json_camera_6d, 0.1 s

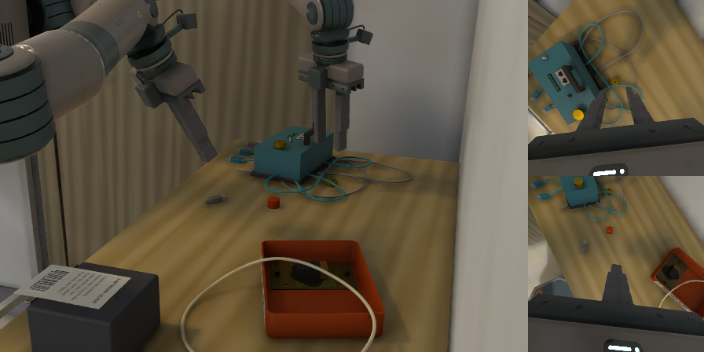R -94 -39 1050, 39 75 54, 59 24 -77, 0. L 133 -72 1280, 5 88 47, 67 32 -67, 44. Base. Camera 466, 2 -94 -34
{"right": {"position": [-0.094, -0.039, 1.050], "rotation": [0.705, -0.617, 0.350, 0.592, 0.241, -0.769], "gripper": 0.000}, "left": {"position": [0.133, -0.072, 1.280], "rotation": [0.740, -0.346, 0.577, 0.671, 0.315, -0.671], "gripper": 0.044}, "base": [0.000, 0.000, 0.000]}

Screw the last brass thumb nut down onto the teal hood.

{"right": {"position": [-0.094, -0.039, 1.051], "rotation": [0.705, -0.617, 0.350, 0.592, 0.241, -0.769], "gripper": 0.000}, "left": {"position": [0.135, -0.061, 1.287], "rotation": [0.653, -0.520, 0.550, 0.745, 0.314, -0.588], "gripper": 0.044}, "base": [0.000, 0.000, 0.000]}
